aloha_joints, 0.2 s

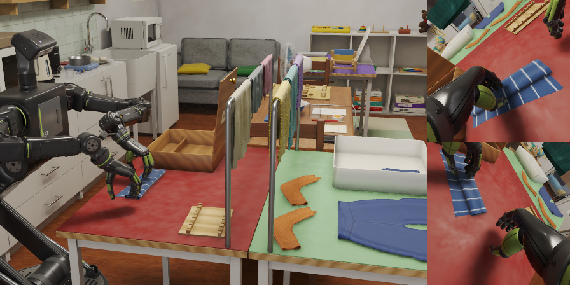R joints 97 66 -102 113 -95 47 -171, 470 -225 834, 0 0 -100, 76 65 0, 50, tips 15 14 125, 21 79 126, 4 80 125, -12 80 122, -27 82 109. L joints 77 21 -85 117 37 -94 91, 449 -8 821, 8 -6 -100, -100 2 -8, 22, tips 15 -29 124, 22 -66 125, 4 -65 125, -12 -66 122, -28 -68 109. Torso joints 289. Base. Camera 1137 -1747 1527, -22 93 -30, 97 22 -1
[1.346, 0.366, -1.484, 2.049, 0.654, -1.645, 1.590, 0.23, 0.015, -0.029, 0.124, 0.022, -0.066, 0.125, 0.004, -0.065, 0.125, -0.012, -0.066, 0.122, -0.028, -0.068, 0.109, 1.695, 1.156, -1.776, 1.977, -1.653, 0.827, -2.988, 0.52, 0.015, 0.014, 0.125, 0.021, 0.079, 0.126, 0.004, 0.080, 0.125, -0.012, 0.080, 0.122, -0.027, 0.082, 0.109, 0.289, 0.000, 0.000, 0.000]

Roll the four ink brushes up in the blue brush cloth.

[1.361, 0.365, -1.474, 2.010, 0.672, -1.620, 1.562, 0.23, 0.015, -0.029, 0.124, 0.021, -0.065, 0.125, 0.004, -0.065, 0.125, -0.012, -0.066, 0.122, -0.028, -0.069, 0.109, 1.695, 1.156, -1.776, 1.976, -1.652, 0.827, -2.988, 0.52, 0.015, 0.014, 0.125, 0.021, 0.079, 0.126, 0.004, 0.080, 0.125, -0.012, 0.080, 0.122, -0.027, 0.083, 0.109, 0.289, 0.000, 0.000, 0.000]
